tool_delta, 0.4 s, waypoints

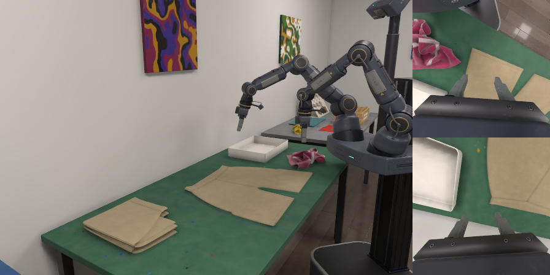R 182 389 1773, -22 97 6, -21 2 -98, 62. L 488 410 1583, 0 100 0, -23 0 -97, 62. Base. Camera 1416, 0 24 97, 100 2 0

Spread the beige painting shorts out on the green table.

R473550597503490517489 L511483580501500518489
